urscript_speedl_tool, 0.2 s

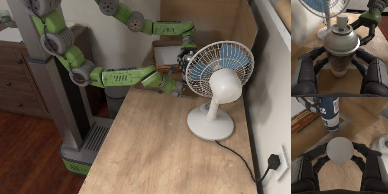R 138 671 846, 54 67 50, 67 0 -74, 52, tips 19 -32 146, 18 36 146, -18 35 146, -18 -32 146. L 225 617 970, -5 45 -89, -100 0 6, 57, tips 18 38 146, 18 -35 146, -18 -36 146, -18 39 146. Camera 746, -1 65 76, 100 2 0

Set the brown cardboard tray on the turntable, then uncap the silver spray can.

speedl(in_tool([-0.104, 0.006, 0.063, 0.00, 0.00, 0.00]), a=5) # right
rq_move(180) # right
set_thumb([0.000, 0.000, 0.000]) # right
set_index([0.000, 0.000, 0.000]) # right
set_middle([0.000, 0.000, 0.000]) # right
set_ring([0.000, 0.000, 0.000]) # right
speedl(in_tool([-0.011, -0.007, 0.005, 0.04, 0.01, -0.03]), a=5) # left
rq_move(169) # left
set_thumb([0.000, 0.000, 0.000]) # left
set_index([0.000, 0.000, 0.000]) # left
set_middle([0.000, 0.000, 0.000]) # left
set_ring([0.000, 0.000, 0.000]) # left
